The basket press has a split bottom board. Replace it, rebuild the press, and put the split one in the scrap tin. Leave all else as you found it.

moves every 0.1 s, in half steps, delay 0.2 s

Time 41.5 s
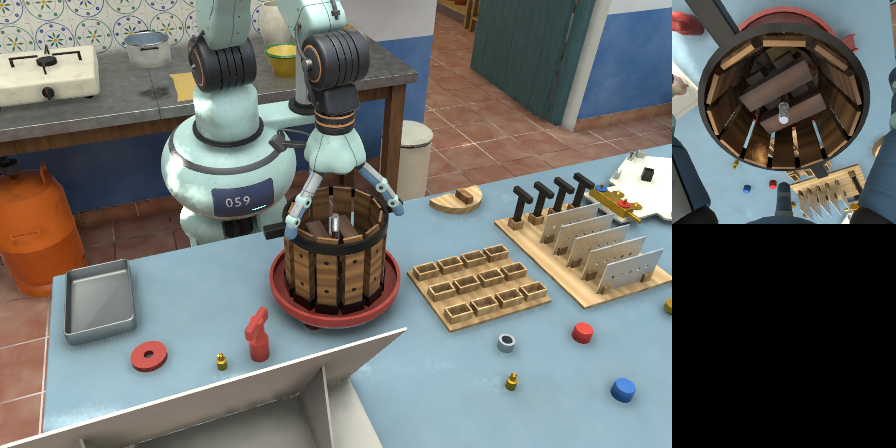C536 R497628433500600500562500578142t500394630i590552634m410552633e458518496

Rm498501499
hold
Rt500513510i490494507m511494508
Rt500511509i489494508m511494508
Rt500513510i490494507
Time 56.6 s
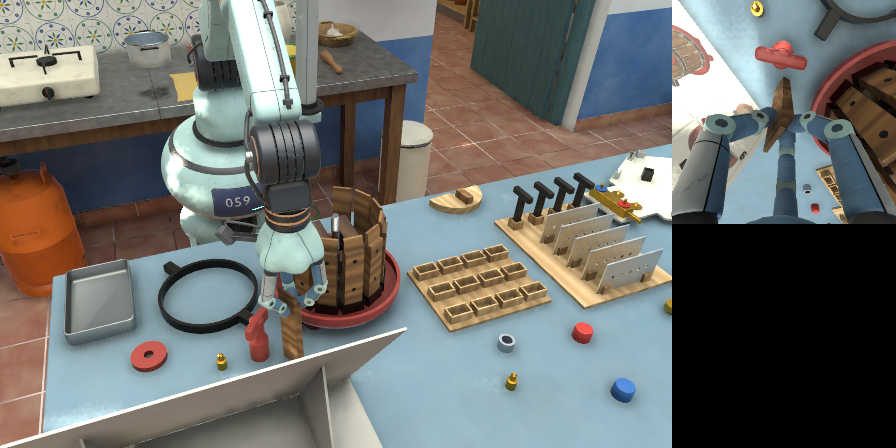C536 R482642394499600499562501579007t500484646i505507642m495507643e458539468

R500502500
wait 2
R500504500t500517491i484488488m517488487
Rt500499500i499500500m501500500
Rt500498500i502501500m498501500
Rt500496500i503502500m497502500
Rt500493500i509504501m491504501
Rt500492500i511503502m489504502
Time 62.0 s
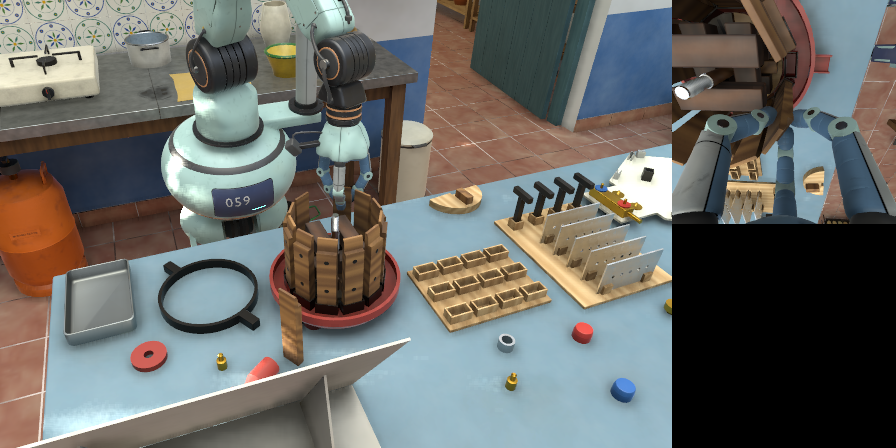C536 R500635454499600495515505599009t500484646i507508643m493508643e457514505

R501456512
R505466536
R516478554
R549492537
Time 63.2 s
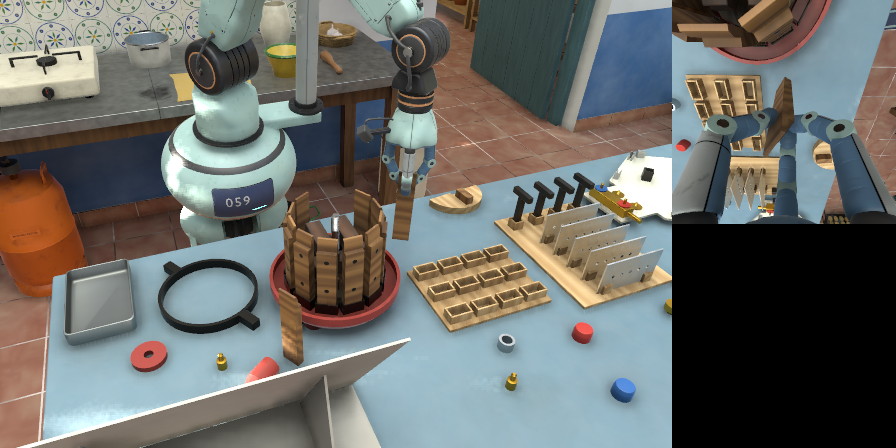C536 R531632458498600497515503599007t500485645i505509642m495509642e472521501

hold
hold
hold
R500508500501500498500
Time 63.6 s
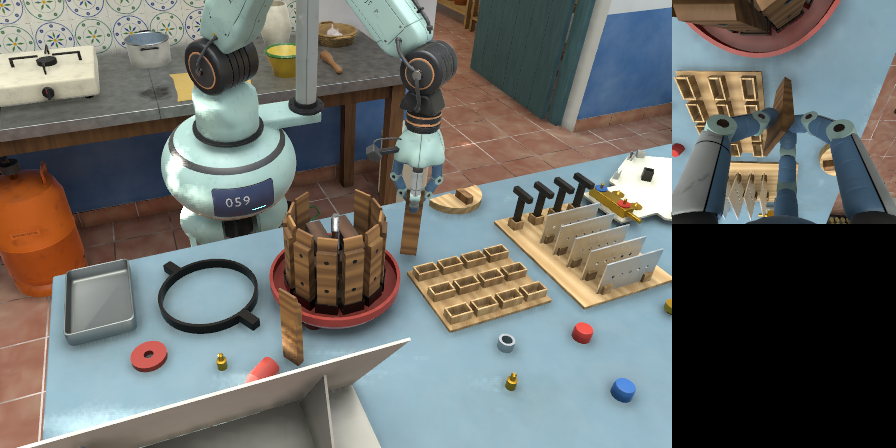C536 R534639458499600497515503599007t500485645i505509642m495509642e476524499

R500516500
R500518500
R500516500
R498510500
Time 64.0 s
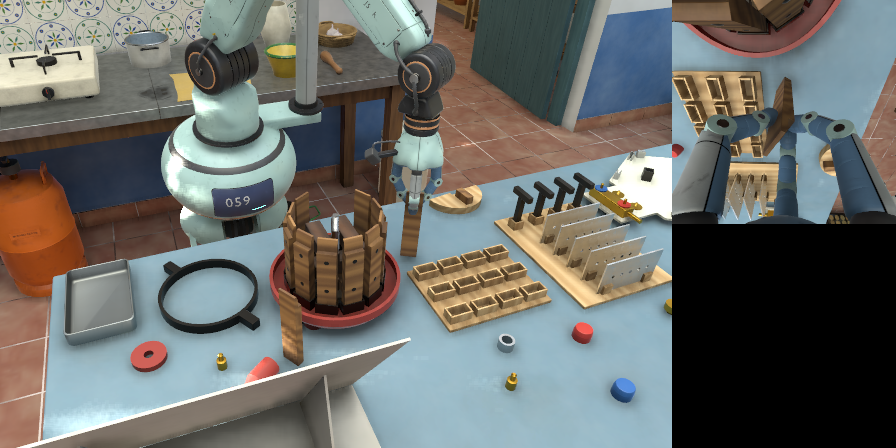C536 R534641458500600497515503599007t500485645i505509642m495509642e477525498

hold
hold
hold
R500502500502498500500t500517491i485488488m515488488
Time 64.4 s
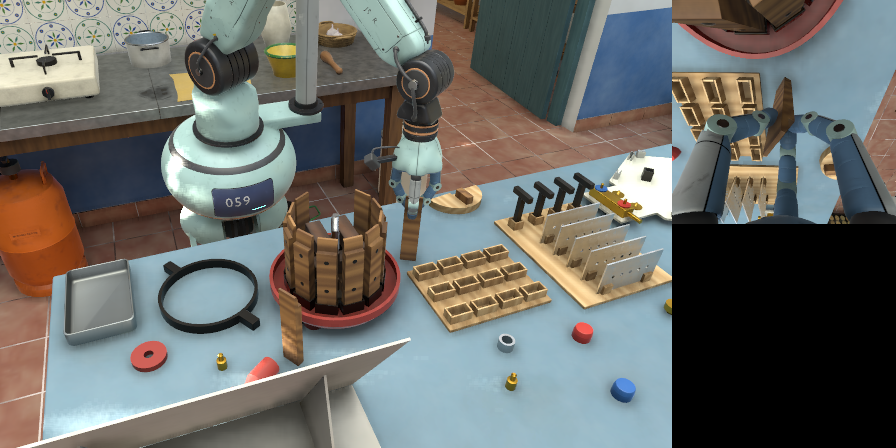C536 R533643458500600497515503599007t500485645i505509642m495509642e477525497

Rt500501500i499500500m501500500
R500502500500500500500t500498500i502501500m498501500
R500502500t500496500i503502500m497502500
Rt500494500i508502501m493502501
Rt500492500i510502502m490502502
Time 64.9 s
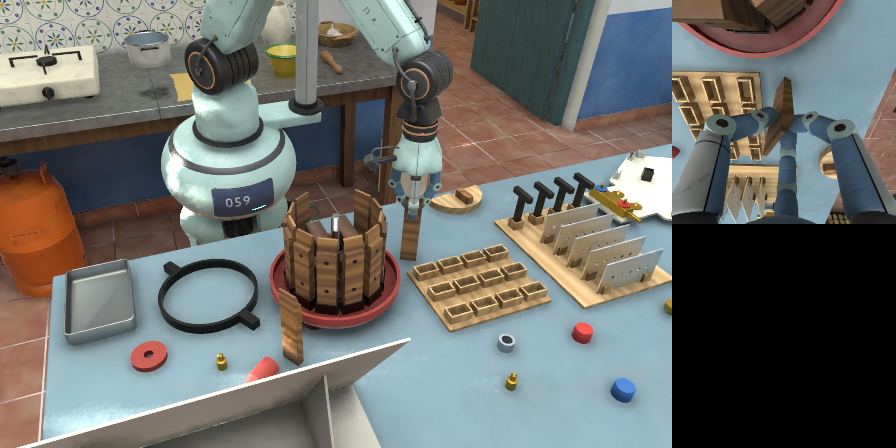C536 R534643458501600498514502599011t500483646i506510643m493510643e477525497

Rt500495500i511502503m490502503
Ri508501503m492501503
Rm495501502
Ri503500501m497500501
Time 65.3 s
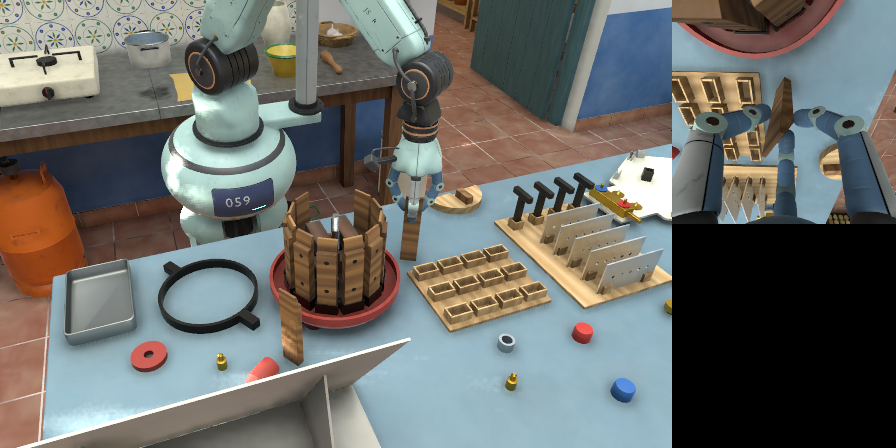C536 R533643458501600498515502599026t500475646i515512644m485512644e477525497

Rt500500501
Rm498500500
hold
R500488500
R500468500
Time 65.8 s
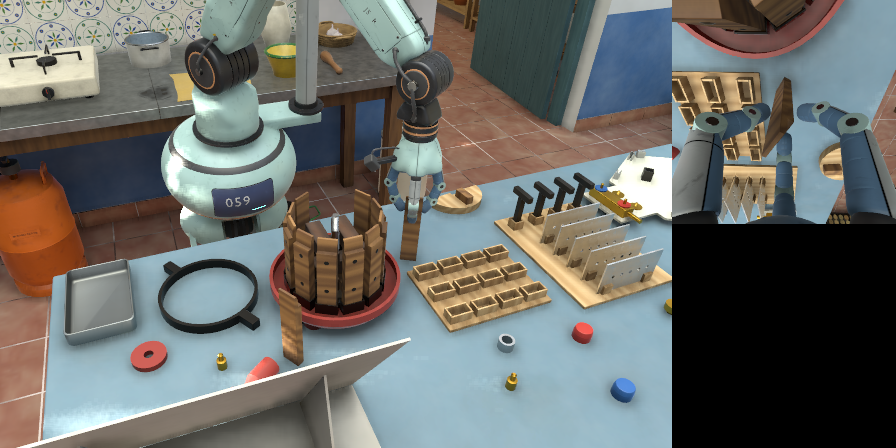C536 R534643458501600498515502599032t500475647i521512646m479512646e477525497

R493448498500504500500
R482434494500510500500
R459430486500522500500
R431434474499536502500
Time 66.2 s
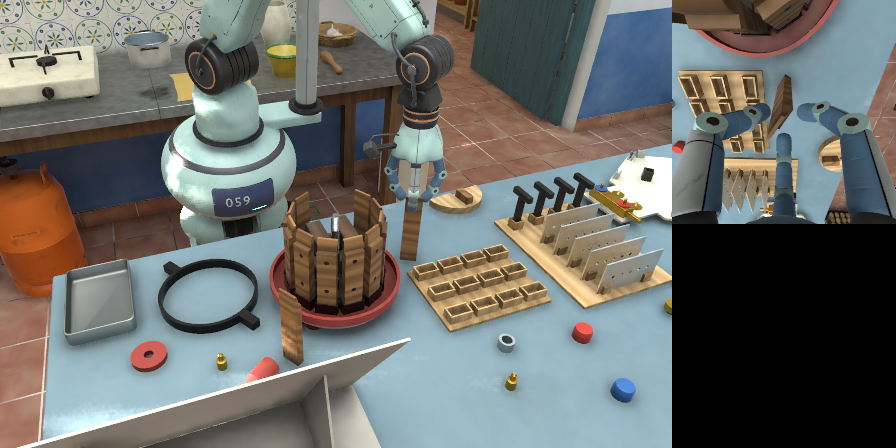C536 R533635457501600498517502599033t500475647i521512646m479512646e474523499

R418446470499546504500
R421462473499548502500
R439482479499544502500
R461504485499534502500
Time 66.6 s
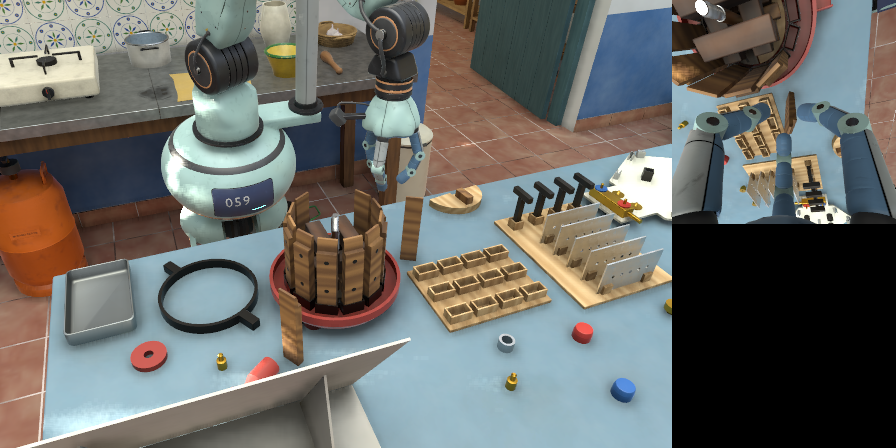C536 R518622452499600497544503590033t500475647i521512646m479512646e463517504

R482514492499522502500
hold
R500502500500502502500
hold
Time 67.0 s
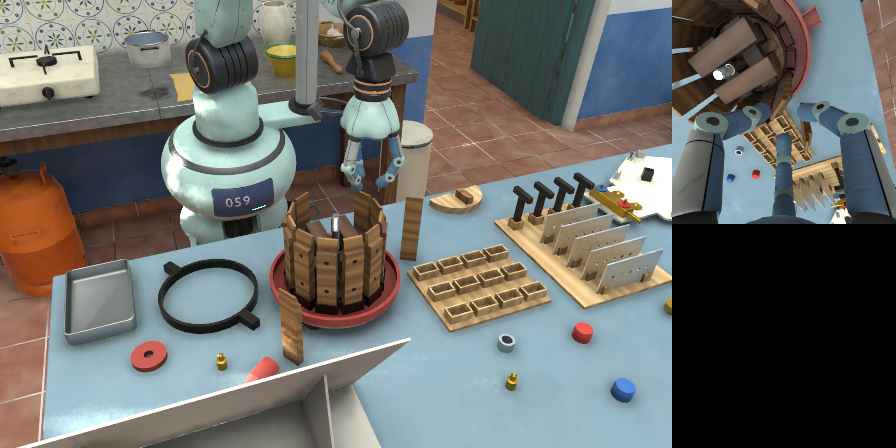C536 R510622449497600496562505578033t500475647i521512646m479512646e459515505

hold
R500520500
R500540500
R500550500
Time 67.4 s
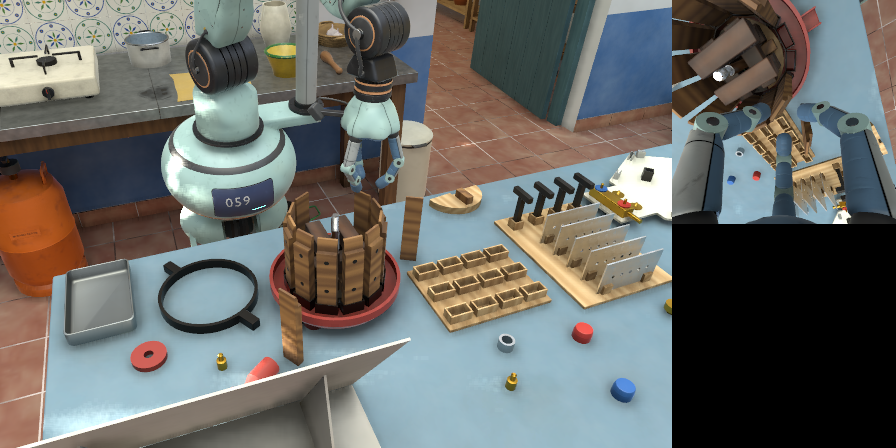C536 R511622449497600496562505578033t500475647i521512646m479512646e459515505

R500550498
R500548500
R500538500t500506500i496498501m504498501
R500522500
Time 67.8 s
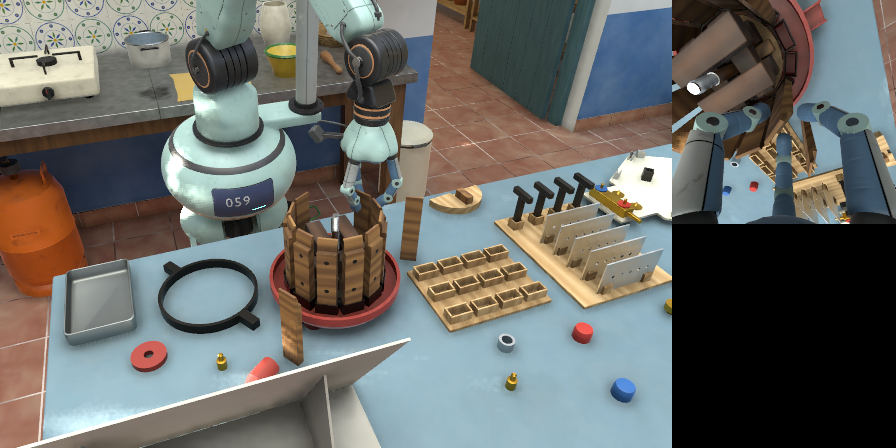C536 R510633449497600496562505578033t500475647i521512646m479512646e463518501

Rt500506500i496498500m504498500
Rt500506500i495497500m505497500
Rt500505500i495497500m505497500
Rt500501500i498498500m505497500
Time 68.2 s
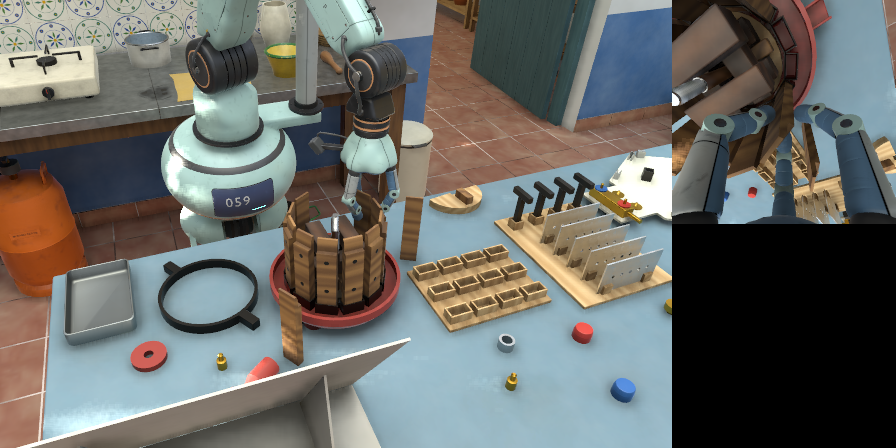C536 R510637449497600496562505578024t500481647i517510647m482511647e465519499

Rt500513493i485490491m515491491
Rt500525484i472482477m528483478
Rt500534475i464478465m534478466
Rt500533477i473479472m526479473
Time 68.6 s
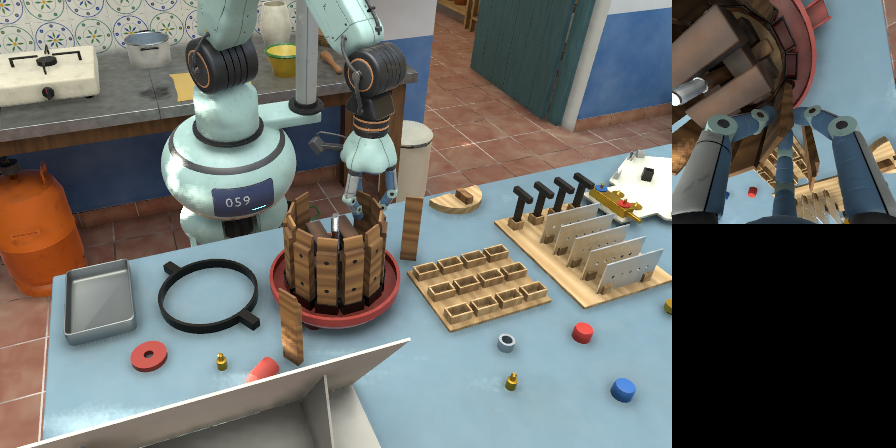C536 R510637449497600496562505578013t500483647i511508645m490509645e465519499

R500498500i472479472m527479473
R500482500
R500462502
R504454507
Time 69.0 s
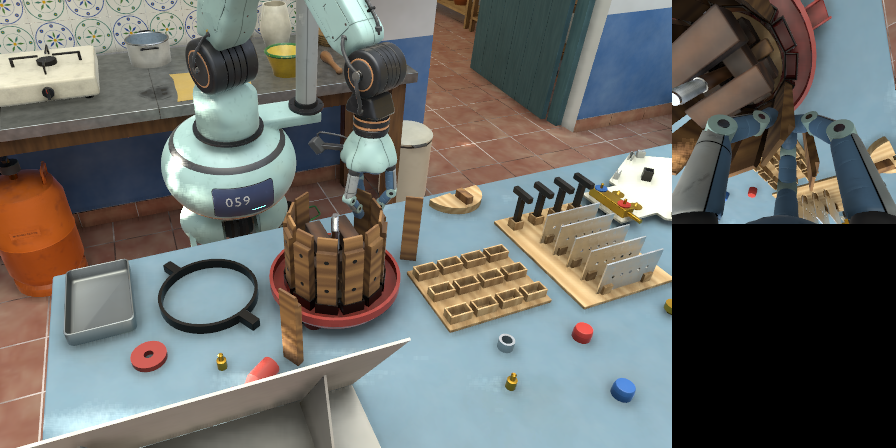C536 R510637449497600496562505578008t500485646i505509642m495509642e465519499

R513454517
R530466538
R547484560
R558504580
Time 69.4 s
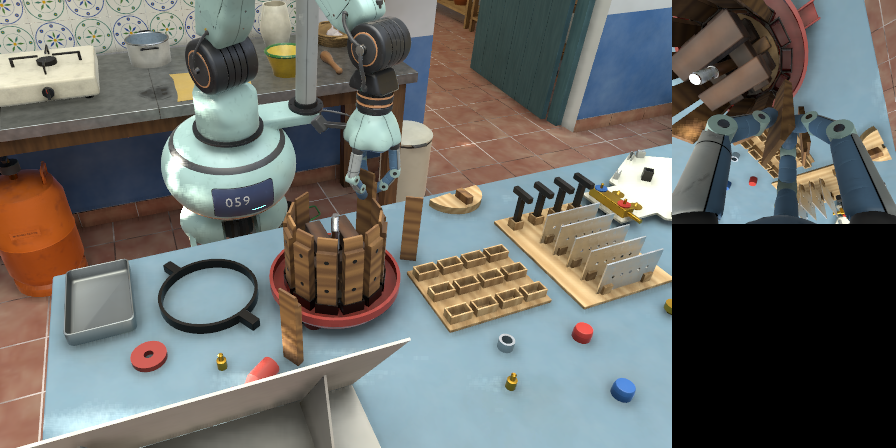C536 R513627452497600496563505578008t500485645i505509642m495509642e461516503

R570518589501500498500
R592528567503500497500
R610534536
R610536492503500497500
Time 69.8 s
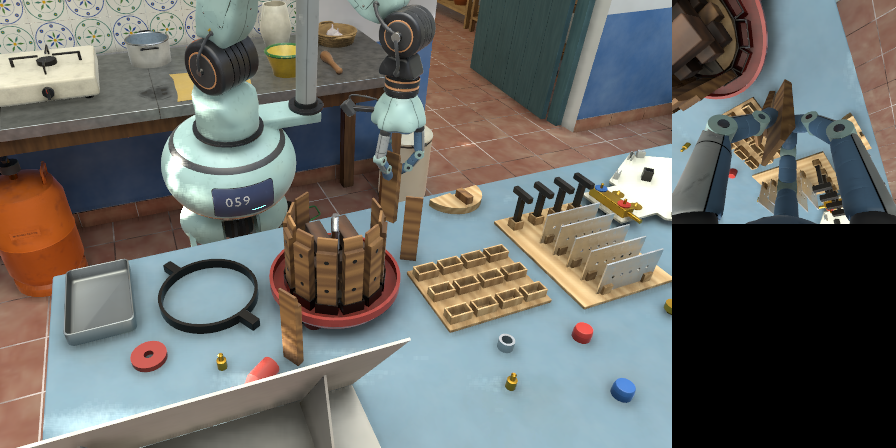C536 R527629469497600496562505578008t500485645i505509642m495509642e465516508

R595538461503500497500
R564542459
R529544476
R510528489
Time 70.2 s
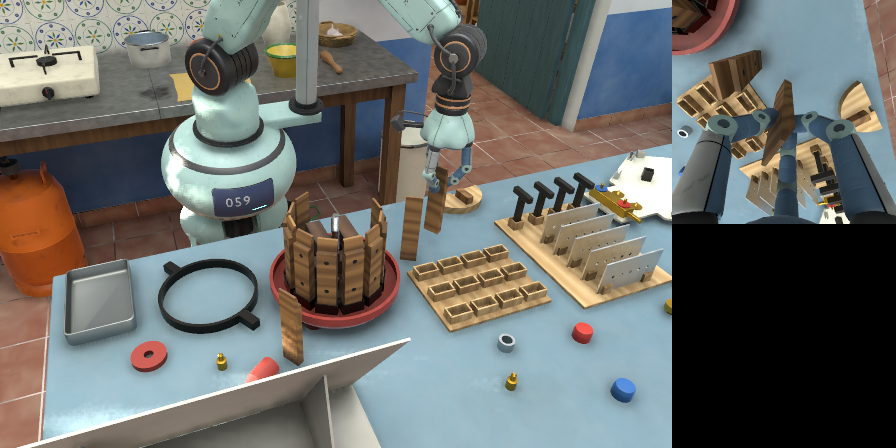C536 R548637467497600498563503578008t500485645i505509642m495509642e482526502

hold
hold
R500508500
R500516500
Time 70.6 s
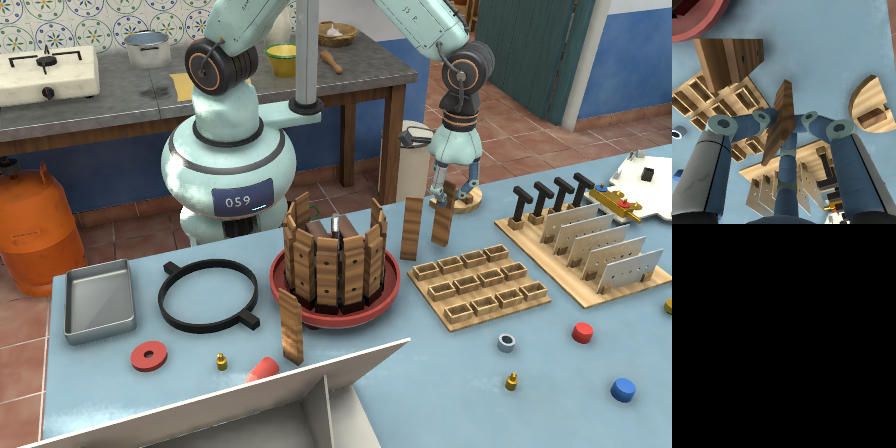C536 R550641465498600498562503578008t500485645i505509642m495509642e487531499

R498518500
R498516500498502500500
hold
R500502500
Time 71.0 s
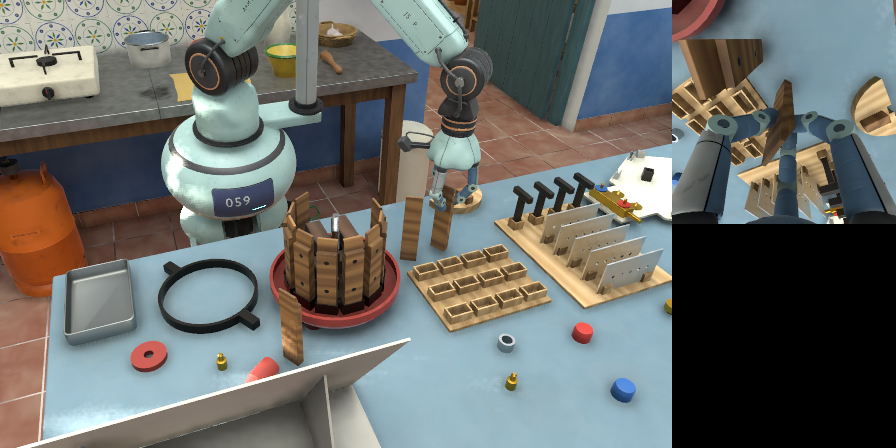C536 R550645465498600498563503578008t500485645i505509642m495509642e488532499

R500500500
hold
hold
R500502500
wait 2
R500504500t500517491i484488488m515488488
Rt500500499i499500500m501500500
Rt500498500i502501500m498501500
Rt500496500i503502500m497502500
Rt500494500i508503501m492503501
